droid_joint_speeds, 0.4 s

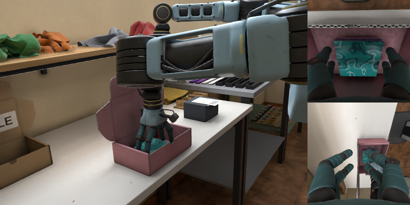R joints 102 21 -99 61 108 -86 -140, 589 -107 225, 0 14 -99, -100 2 0, 24, tips 19 -20 131, 19 20 131, -19 20 131, -19 -20 131. L joints 84 13 -106 72 89 -72 -31, 512 35 33, 0 0 -100, 2 100 0, 112, tips 18 65 131, 19 -65 131, -19 -65 132, -19 64 132. Torso joints 698. Base. Camera 7 653 428, 60 -74 -30, -79 -62 -5

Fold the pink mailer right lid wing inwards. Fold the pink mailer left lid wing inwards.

[0.00, 0.00, 0.00, 0.00, 0.00, 0.00, 0.00, 0.79, 0.000, 0.000, 0.000, 0.000, 0.000, 0.000, 0.000, 0.000, 0.000, 0.000, 0.000, 0.000, 0.12, 0.07, 0.07, 0.13, 0.05, -0.12, 0.04, 0.05, 0.002, -0.012, 0.000, 0.000, 0.016, 0.000, 0.000, 0.012, -0.003, 0.000, -0.013, -0.002, 0.000, 0.000, 0.000, 0.000]
